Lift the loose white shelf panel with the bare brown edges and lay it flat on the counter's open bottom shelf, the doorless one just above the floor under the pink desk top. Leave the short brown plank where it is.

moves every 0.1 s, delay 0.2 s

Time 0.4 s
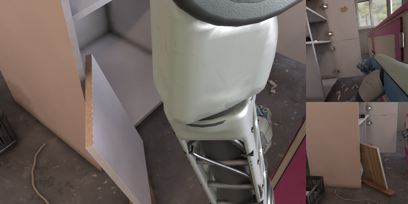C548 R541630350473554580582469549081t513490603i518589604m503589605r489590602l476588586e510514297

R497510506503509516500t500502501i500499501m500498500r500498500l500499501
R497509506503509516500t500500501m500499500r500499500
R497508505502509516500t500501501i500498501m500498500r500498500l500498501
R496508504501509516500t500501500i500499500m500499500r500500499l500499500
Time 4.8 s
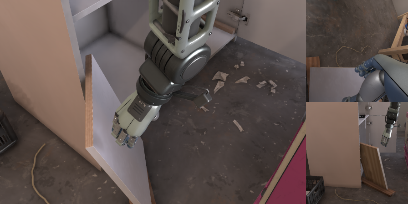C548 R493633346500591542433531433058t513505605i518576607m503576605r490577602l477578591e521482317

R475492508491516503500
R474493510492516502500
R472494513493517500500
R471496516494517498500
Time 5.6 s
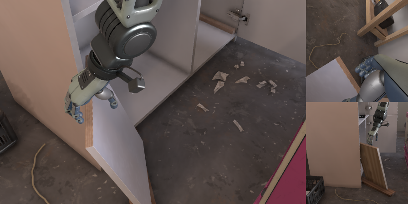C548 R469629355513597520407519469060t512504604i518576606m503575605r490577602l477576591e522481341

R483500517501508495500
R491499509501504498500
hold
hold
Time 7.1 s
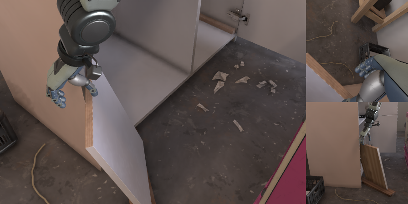C548 R459629364525595518405528484059t512504604i518576606m503575605r490576602l478574592e522486356

R508513513t500505500m500495500r500495500l499496499
R508520512t500505500i500495500m500495500r500495500l500495499
R507523511t500504500i500495500m500495500r500495500l500498499
R506522508t500504500i500495500m500495500r500495500l500497500
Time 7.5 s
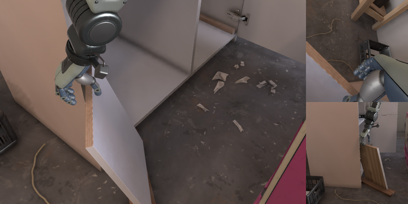C548 R461634368525595518405528485045t513510604i518567606m504568605r490568602l477567592e521488358

R505517505t500504500i500494500m500495500r500495500l500496500
R505512503t500504500i500494500m500495500r500496500l500495500
R503506501t500504500i500494500m500495500r500496500l500496500
R502502500t500504500i500493500m500495500r500496500l500496500
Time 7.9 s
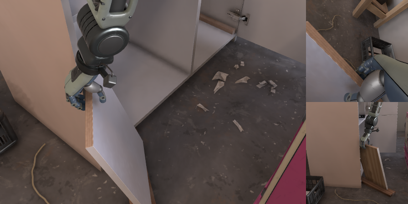C548 R463643372526595518405528485033t513515604i518560606m504562605r490562602l477563592e518495358

Rt500504500i500493500m500495500r500496500l500495500
Rt500504500i500493500m500495500r500496500l500495500
Rt500505500i500498499m500495500r500496500l500495500
Rt500505500m500495500r500496500l500495500
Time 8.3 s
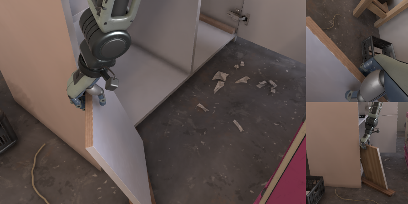C548 R464644372525595518405528485022t513520604i518553606m504556605r490557602l477557592e517497357

Rt500505500m500495500r500496500l500495500
Rt500505500m500500499r500496500l500494500
Rt501511497i499494498m500497498r500493500l500499500
Rt503528488i499485494m500492496l501497499
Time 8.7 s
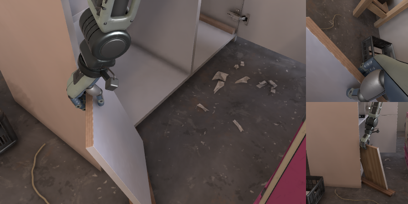C548 R464644372525595518405528485016t513524605i518552605m504552606r490552602l477551592e517497357

Rt506541475i499477489m500487494r500494498l501496499
R504498501500500501500t506542473i499476489m501487494r501492496
R509496502500500502500i499476488m501486494r501491496l501496499
R517494503500500505500r501492497l501495499
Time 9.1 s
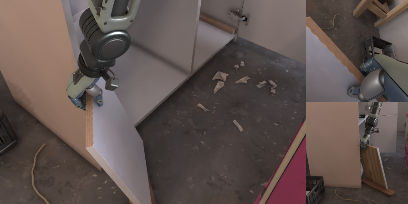C548 R464644372525595518405528485012t513526604i517550605m503551605r489551603l476551592e517497358

R523493503499501507500
R529491504499501508500
R532490506499500509500
R532488507499497509500e503491494
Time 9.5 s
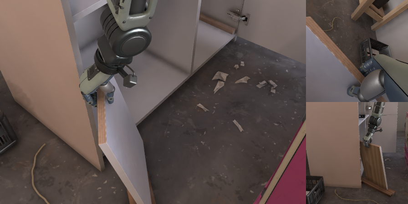C548 R472642373518597516403521484012t513526604i518550605m503550605r490551602l476550592e517494353

R530483507499494507500e506489503
R525481506500492505500e510487511
R521481506500491503500i499474487m501488494r500497499l500498500e511488516
R515485505500493501500
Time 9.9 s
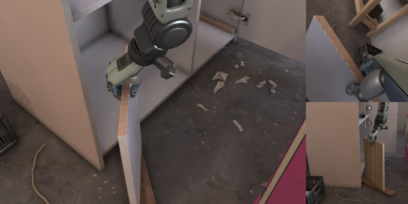C548 R485638376506599515403509477011t517527604i517551605m503549605r490546601l477546591e518490351

R509489504500495500500t500541473i499473486
R505493501
Rt499540475r500497499l500501500
hold
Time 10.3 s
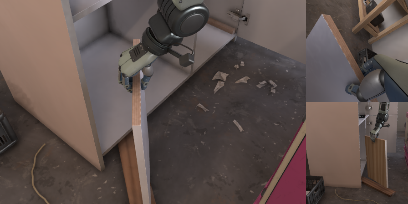C548 R490635378502599516406507468011t518528604i517552606m503549605r490546601l477545591e522486355

hold
hold
R498495499500499500500t498540475r501496498l500499500
R495496499
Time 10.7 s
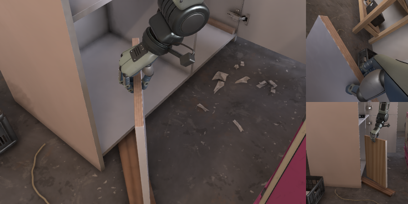C548 R490635378502599516406507468011t517527604i517552606m503549605r489546601l477546591e522486356

R490498498500497500500
R486499496500496500500
R483499496500496500500
R484500496500496500500
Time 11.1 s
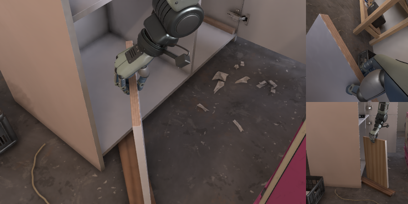C548 R487636377501599516407507465011t516527604i518552606m503549606r490547601l477545592e521487356

R488501497500497500500t498540475
R492502498499498500500
R496501499
R500499500
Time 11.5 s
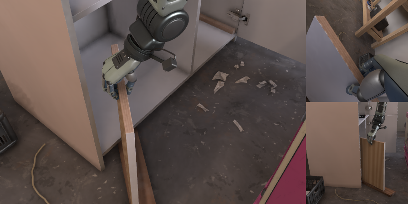C548 R480639376501599516409507460011t515527604i518552606m503550606r490547601l477545592e520490356

R501498500t497540474r500496499
hold
hold
hold
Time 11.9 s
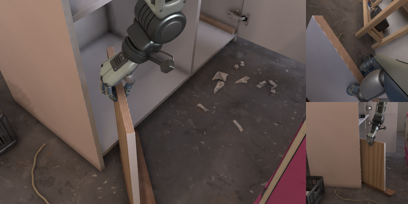C548 R479639375501599515409507459011t514527604i518552606m503550606r490548602l477545592e519491357

R502496498
R503495495
R502493493t499541475i499474487r501494497l501498499
R502495494t500533484i499480491m501490495r501495498l501499499
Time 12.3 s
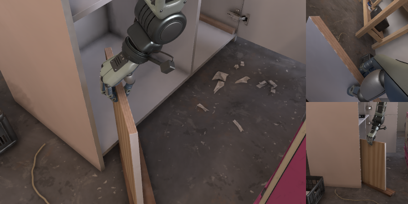C548 R480640375501599515409507459012t513526604i518551605m503550606r489548602l477546592e519491356

R501496496t498512497i500493498m500496499r500498500l500499500
Rt500499500i500501500m500501500r500501500l500501500
Rt499498500i500502500m500502500r500503500l500503500
Rt499498499i500503500m500503500r500504500l500504500
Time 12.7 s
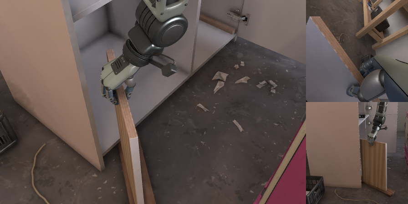C548 R480639373501599515409507460014t514525605i518552606m503550606r489548602l477546592e519491355

Rt499497499i500504500m500504500r500505500l500505500
Rt499493500i500508500m500509500r500510500l500512500
Rt500495500i500505499m500507499l500510500
Rl500509500
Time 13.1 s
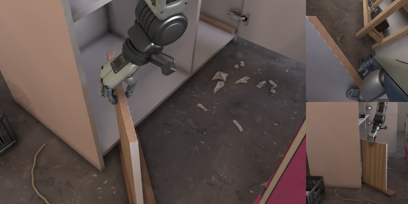C548 R480639373501599515409507459021t513522604i518556606m503554606r489553602l477551592e519490355

Rt500501500
hold
R501502500500499500500
R501506501500498500500
